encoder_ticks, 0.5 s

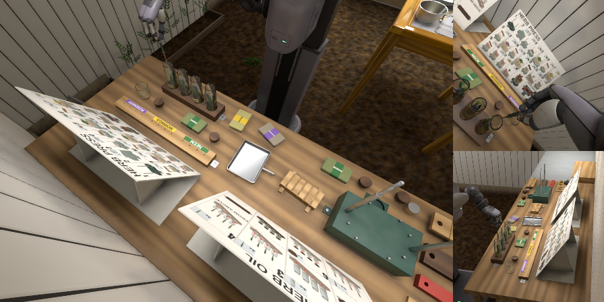R joints 151 74 56 114 91 77 -142, 462 -258 230, 1 0 -100, 100 0 1, 1, tips 13 32 105, 20 46 105, 5 45 105, -8 35 50. Torso joints 659. Base. Camera 863 277 652, -40 -28 -87, -58 82 0
3764,2894,2684,3347,3083,2924,431,1,13,32,105,20,46,105,5,45,105,-8,35,50,659,0,0,2048

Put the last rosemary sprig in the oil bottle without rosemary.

3758,2918,2673,3378,3063,2916,443,0,12,37,104,20,45,105,5,41,104,-8,35,50,659,0,0,2048
